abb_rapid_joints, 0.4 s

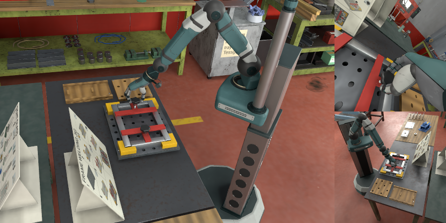R joints -32 34 115 -6 0, 517 301 122, -1 -1 -100, 85 53 -1, 39, tips 15 19 124, 24 72 125, 6 74 125. Torso joints 696. Base. Camera -226 1548 1196, 32 -72 -61, -87 -48 10
MoveAbsJ [-31.7,34.5,115.1,-6.1,-0.1], vmax, fine, tool0;
g_MoveTo 39.3;
Set_thumb [15.5,18.8,124.2];
Set_index [23.6,72.4,125.3];
Set_middle [6.5,73.7,124.9];
Set_torso [695.6];
Set_base [0.0,0.0,0.0];

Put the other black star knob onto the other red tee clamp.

MoveAbsJ [-31.8,36.1,114.4,-6.8,-0.8], vmax, fine, tool0;
g_MoveTo 24.5;
Set_thumb [18.7,47.9,116.1];
Set_index [21.7,57.0,121.4];
Set_middle [6.0,59.1,120.1];
